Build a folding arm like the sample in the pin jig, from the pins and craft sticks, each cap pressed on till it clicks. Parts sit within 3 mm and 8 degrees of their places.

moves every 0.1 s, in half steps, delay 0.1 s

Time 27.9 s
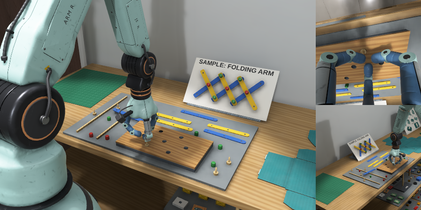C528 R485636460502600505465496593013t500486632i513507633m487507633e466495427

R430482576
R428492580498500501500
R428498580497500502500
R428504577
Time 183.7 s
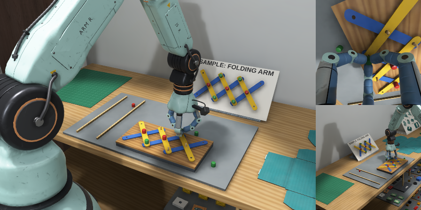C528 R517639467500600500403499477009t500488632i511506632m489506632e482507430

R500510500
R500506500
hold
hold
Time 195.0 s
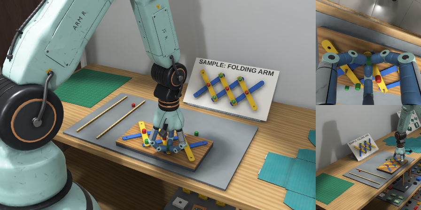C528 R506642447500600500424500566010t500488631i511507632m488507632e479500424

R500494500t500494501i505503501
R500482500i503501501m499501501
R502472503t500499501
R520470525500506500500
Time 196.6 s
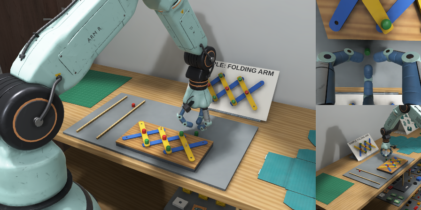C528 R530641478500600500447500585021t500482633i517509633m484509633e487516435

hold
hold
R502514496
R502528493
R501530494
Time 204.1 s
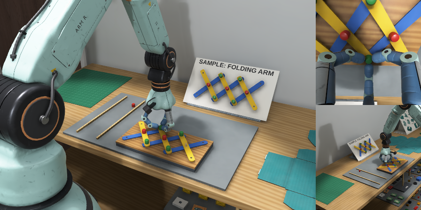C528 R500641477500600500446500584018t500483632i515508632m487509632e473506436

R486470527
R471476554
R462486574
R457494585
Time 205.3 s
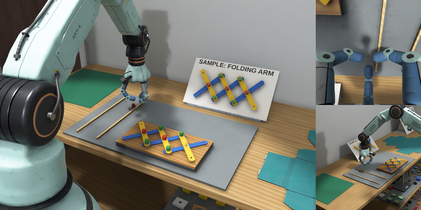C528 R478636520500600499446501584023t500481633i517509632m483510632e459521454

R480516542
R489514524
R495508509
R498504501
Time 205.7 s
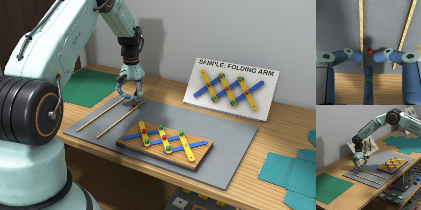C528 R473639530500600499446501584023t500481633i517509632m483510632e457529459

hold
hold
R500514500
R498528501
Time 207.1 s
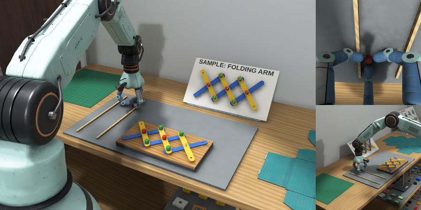C528 R472647530500600500446500584023t500481633i517509632m483510632e457534461

Rt500505500i496498500
Rt500504500i496498500m504498500
Rt500504500i496498500m504498500
Rt500499500i500500501m502499500
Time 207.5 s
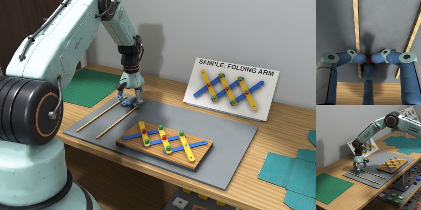C528 R472647530500600500446500584012t500487633i512507632m487507632e457534461

Rt500501498i497499498m502499498
hold
hold
hold
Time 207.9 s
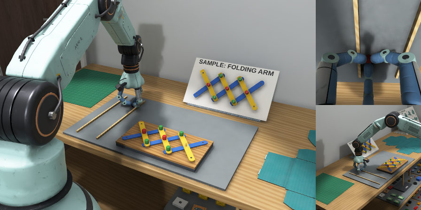C528 R472647530500600500446500584010t500488632i512507633m489507632e457534461

R500496500t500501500
R500488500i498498498
R502480499
R505470493
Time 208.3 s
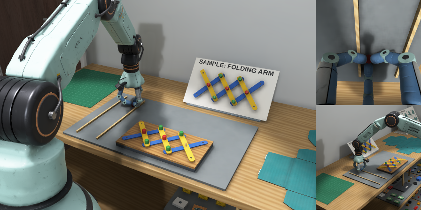C528 R472646530500600500446500584010t500488632i511507632m488507632e457533461

R517464474i498499499
R532466447
R544468427
R551472416
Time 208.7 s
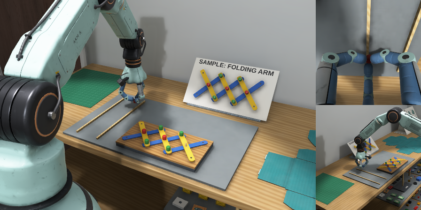C528 R476639524500600500446500584010t500488632i512506632m489507632e459525457

R553476412498500501500m501499499
R553482412
R554484411
R554486411
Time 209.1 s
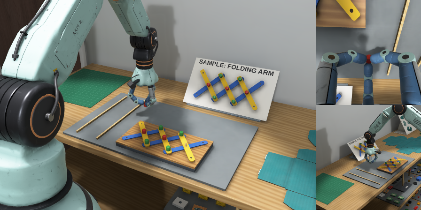C528 R487634505500600500446500584010t500488632i512506632m488506632e465512446

R556488410
R554490411
R554492411
R554496411
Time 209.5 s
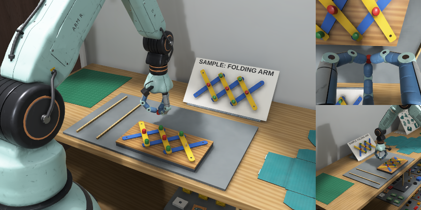C528 R500631485500600500446500584010t500488632i512506632m488506632e470504436

R554498411
R554500411
R549506417
R544512430
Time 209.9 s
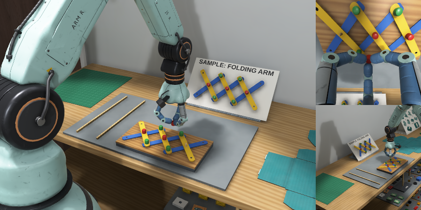C528 R512631465499600500446500584010t500488632i512506632m488506632e476500426

R533516445
R521518465
R509516483
R503508495
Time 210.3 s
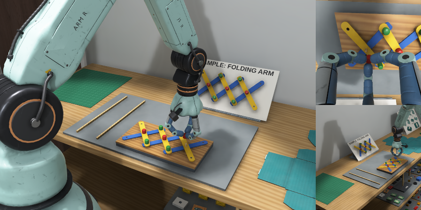C528 R519634453499600500446500584010t500488632i511506632m488506632e481500422

hold
hold
Rt500502499
R500502500
R500506497
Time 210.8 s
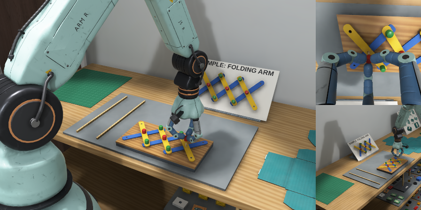C528 R519635452500600499446500584010t500488632i511506632m488506632e482501422

R499510496t500501499
R500512497
R500512500
R500512500
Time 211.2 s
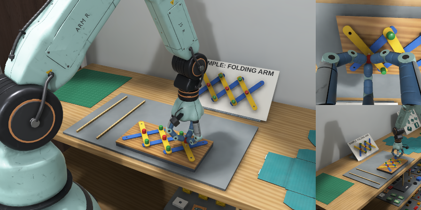C528 R519637452500600499446500584010t500488632i511506632m488506632e483502423

R500510500
R500508500
Ri498499499m502499499
hold
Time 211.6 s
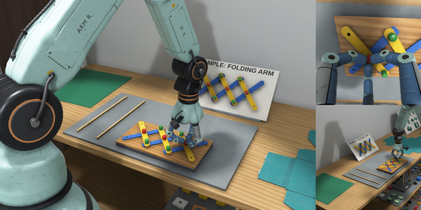C528 R520639452500600499446500584009t500488631i511506632m488506632e484503424

hold
hold
hold
hold
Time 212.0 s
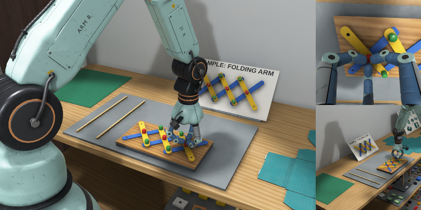C528 R519639452500600499446500584009t500488632i511506632m489506631e484503424

R500502500t500503498i495497497m505498497
R500504500t500504498i494497496m506497496
R500510500t500505498i494496496m507496496
R500516500t500505497i493496495
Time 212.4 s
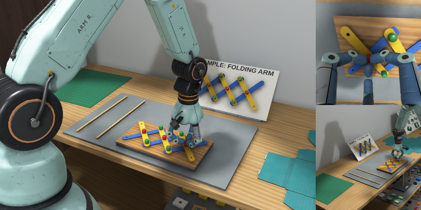C528 R519640452500600500446500584008t500489631i511506631m489506631e484503424

R499524498i492495495m508495495
R500528497t500506497i491495495m509495495
R500528497i490495495m509494495
R499524498
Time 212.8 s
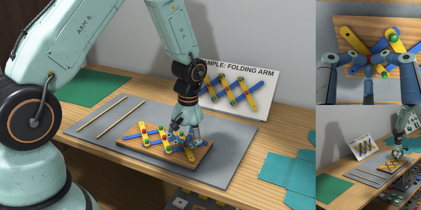C528 R520641452500600500446500584009t500489630i511507630m489507630e485504424

R499516498t500507497i489493494m511493494
R499506498
R499498498t500508496i488493493m512493493
R499492498t500509495i487493492m513492492
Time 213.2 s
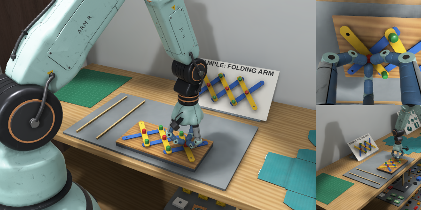C528 R520640452500600500446500584009t500489631i511506631m489507631e484504424

R500492500t500510494i486492490m513492490
hold
Rt500511492i485492488m515492488
hold
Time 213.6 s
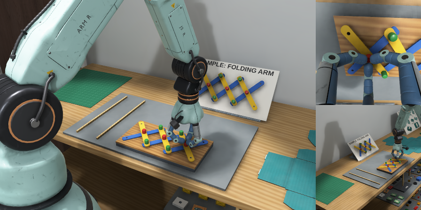C528 R519639452500600499446500584008t500489632i511506632m489506632e484503423

Rt500512491i484491487m516491487
R500498500i484490486m516490486
R500496500t500513490i483490485m517490485
hold
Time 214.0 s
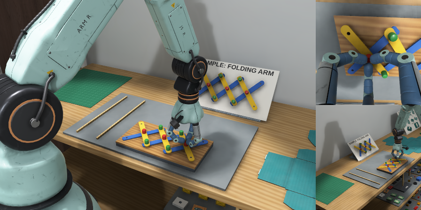C528 R519639452500600499446500584008t500489632i511506632m489506632e484503423

Rt500514489i482489483m518490483
hold
Rt500515488i481489482m519489482
Rt500511491i485491487m515491487
R500504500t500504497i494497496m506497496
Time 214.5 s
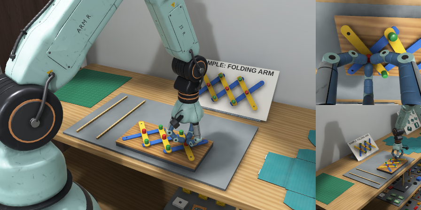C528 R519639452500600499446500584008t500489632i511506632m489506632e484503423

R500506500t500499500i501500500m499500500
Rt500497500i503502500m497502500
Rt500494500i505503500m495503500
R500496497t500483501i514508501m486508501
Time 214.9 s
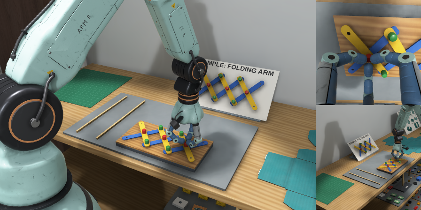C528 R519639452500600499446500584012t500487632i512507632m488507632e484503424

R502492499t500479505i520511508m481511508
R500484500t500482506m484509507
R498472501t500490505
R492452503
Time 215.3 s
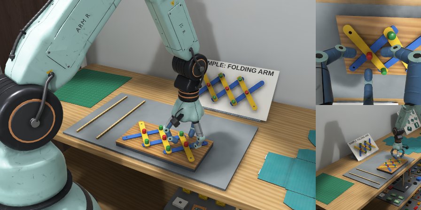C528 R520637452500600500446500584055t500465638i531517639m470518639e483502423

R486434508i501501500
R474424516
R462422523
R456424525t500499500
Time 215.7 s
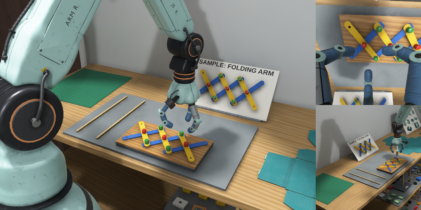C528 R515622454500600500446500584059t500463639i533519640m468519639e475494418

R456430528
R460440524
R466452522
R474472516
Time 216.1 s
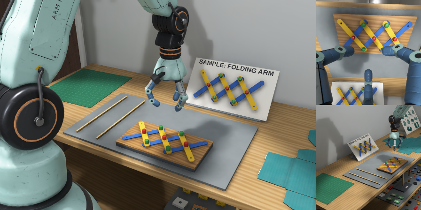C528 R506607460500600499446501584059t500462639i533519639m468519639e464486413

R482488512
hold
R497500502
hold
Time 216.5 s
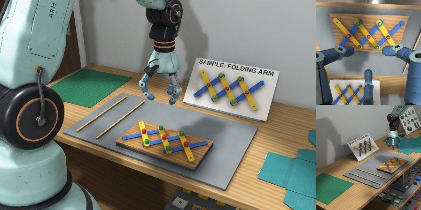C528 R503604462500600499446501584059t500462639i533519639m468519639e461485412

hold
hold
hold
hold
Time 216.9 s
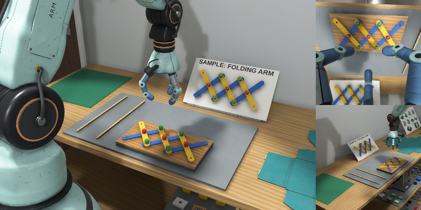C528 R502604462500600499446500584059t500462639i533519639m468519639e461485412

hold
hold
hold
hold
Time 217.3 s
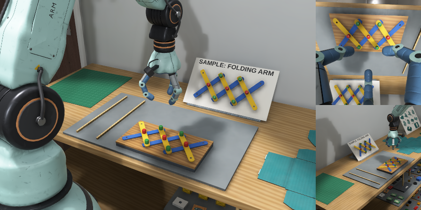C528 R503604462500600499446500584059t500462639i533519639m468519639e461485412

done
